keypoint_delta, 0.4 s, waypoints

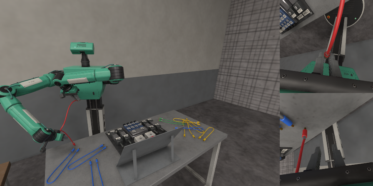R -570 617 856, 13 63 77, -99 0 16, 28. L -481 340 954, 19 83 52, -98 13 15, 12. Base. Camera 706, 0 29 96, 100 -1 0

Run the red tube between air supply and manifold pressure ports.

R500500500501501500501501500 L501450506518498497493501499 B500500500
